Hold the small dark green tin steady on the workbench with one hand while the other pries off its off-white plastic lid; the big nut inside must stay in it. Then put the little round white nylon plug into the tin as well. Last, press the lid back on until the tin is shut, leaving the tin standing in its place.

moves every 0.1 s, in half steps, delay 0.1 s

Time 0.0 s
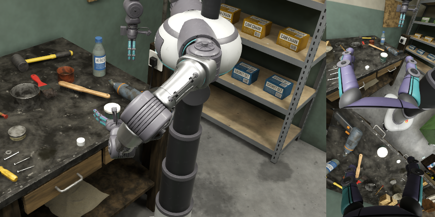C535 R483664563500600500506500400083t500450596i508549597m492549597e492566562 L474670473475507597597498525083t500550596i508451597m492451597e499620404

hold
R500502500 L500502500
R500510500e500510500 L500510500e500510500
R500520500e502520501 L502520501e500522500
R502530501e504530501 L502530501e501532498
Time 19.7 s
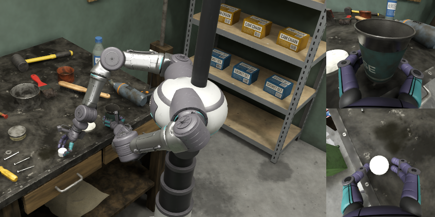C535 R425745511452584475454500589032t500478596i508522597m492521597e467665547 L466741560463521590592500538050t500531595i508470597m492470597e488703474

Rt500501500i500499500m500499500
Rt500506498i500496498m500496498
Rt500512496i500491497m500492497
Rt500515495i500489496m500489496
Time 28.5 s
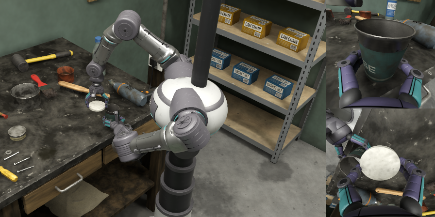C535 R452723557500600500400500494060t500462596i508534597m492534597e479633551 L466741560463521590592500538050t500531595i508470597m492470597e488703474

R563500518500468500500
R548506513501474498500
R527512507501484498500
R512510502
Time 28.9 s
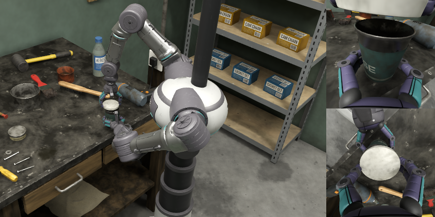C535 R464724561500600500404500473060t500462596i508534597m492534597e483628556 L466741560463521590592500538050t500531595i508470597m492470597e488703474

R504506501500498500500
hold
hold
hold
R501502498
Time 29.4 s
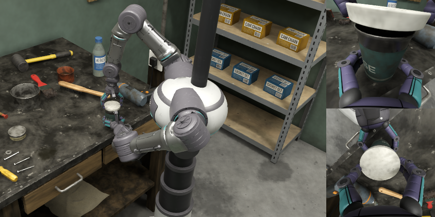C535 R465725561500600500404500471060t500462596i508534597m492534597e483629557 L466741560463521590592500538050t500531595i508470597m492470597e488703474

R501506498
R501506498
R500506500
R502508501
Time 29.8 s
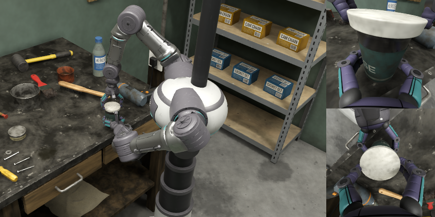C535 R465726561500600500404500472060t500462596i508534597m492534597e482630557 L466741560463521590592500538050t500531595i508470597m492470597e488703474

R502508501
R501504498
hold
hold
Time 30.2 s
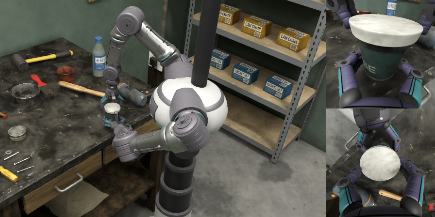C535 R465727560500600500404500472062t500461596i508535596m492535596e481631557 L466741560463521590592500538050t500531595i508470597m492470597e488703474

Rt500518499i500486499m500485499
Rt500506500i500495500m500495500
Rt500499500i500501500m500501500
hold
Ri500501500m500501500
Rt500499500
Rt500497500i500503500m500503500
Rt500495500i500507500m500506500
Rt500497500i500505500
Rt500499500m500503500
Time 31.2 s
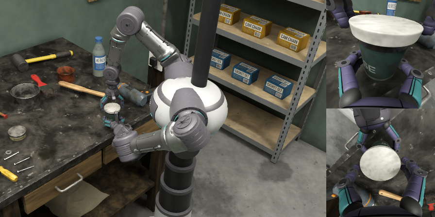C535 R465727560500600500404500472073t500457596i508540597m492540597e481631557 L466741560463521590592500538050t500531595i508470597m492470597e488703474

Rt500501500
hold
R500498500
R502492501
R502484501
R502482501
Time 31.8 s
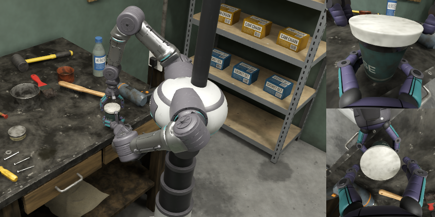C535 R465727560500600500404500472074t500457596i508542596m492542596e482631557 L466741560463521590592500538050t500531595i508470597m492470597e488703474

R502484501
R500490500
R500496500
hold
